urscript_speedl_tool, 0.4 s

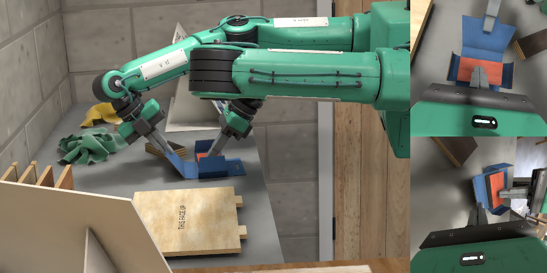R -123 524 1572, 57 82 4, 82 -58 6, 1. L -15 541 1576, -58 82 -5, -8 0 100, 0. Base. Camera 582, -2 30 95, 100 6 0

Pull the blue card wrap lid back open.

speedl(in_tool([0.000, 0.000, -0.014, 0.05, 0.00, 0.00]), a=5) # right
rq_move(212) # right
speedl(in_tool([-0.004, 0.000, 0.006, 0.00, 0.00, 0.00]), a=5) # left
rq_move(243) # left
set_base([0.000, 0.000, 0.000])
